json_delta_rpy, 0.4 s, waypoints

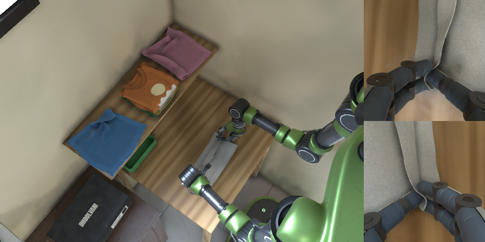R 509 -161 829, 44 33 -84, 88 1 47, 0, tips 0 -10 145, 12 0 146, -12 0 146. L 511 66 828, 45 -32 -83, -88 0 -47, 0, tips 0 11 145, 12 0 146, -12 0 146. Base. Camera 187 497 2493, 29 -34 -90, -81 -58 -4

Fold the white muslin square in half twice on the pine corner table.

{"right": {"position": {"x": 7.7, "y": -0.3, "z": -4.3}, "thumb": {"thumb_x": 0.0, "thumb_y": 14.8, "thumb_z": -6.8}, "index": {"index_x": 0.0, "index_y": -11.4, "index_z": -5.9}, "middle": {"middle_x": 0.0, "middle_y": -10.1, "middle_z": -5.2}}, "left": {"position": {"x": 3.3, "y": 0.5, "z": -3.0}, "thumb": {"thumb_x": 0.0, "thumb_y": -14.8, "thumb_z": -7.0}, "index": {"index_x": 0.0, "index_y": 10.5, "index_z": -5.2}, "middle": {"middle_x": 0.0, "middle_y": 10.3, "middle_z": -5.3}}, "base": {"forward": -0.1, "left": 0.0, "turn_left": 0.0}}
